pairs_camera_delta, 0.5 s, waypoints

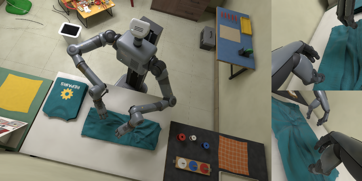R -252 178 1200, -9 45 89, 40 83 -38, 46, tips 17 15 124, 26 78 125, 6 78 125, -15 78 121. L -111 312 1162, -17 45 88, 82 -43 38, 45, tips 17 -16 124, 26 -77 125, 6 -78 125, -15 -78 121. Base. Camera 1324, 13 -38 -92

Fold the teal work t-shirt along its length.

R: position x=-66 y=-22 z=+26 rotation rx=+4.6 ry=-9.1 rz=-18.9 grip=+1 thumb thumb_x=+0 thumb_y=+0 thumb_z=+0 index index_x=+0 index_y=+1 index_z=+0 middle middle_x=+0 middle_y=+0 middle_z=+0 ring ring_x=+0 ring_y=+0 ring_z=+0 | L: position x=-192 y=+3 z=-8 rotation rx=-5.0 ry=+11.8 rz=+11.4 grip=+1 thumb thumb_x=+0 thumb_y=+0 thumb_z=+0 index index_x=+0 index_y=+0 index_z=+0 middle middle_x=+0 middle_y=+0 middle_z=+0 ring ring_x=+0 ring_y=+0 ring_z=+0 | base forward=+0 left=+0 turn_left=+0.0
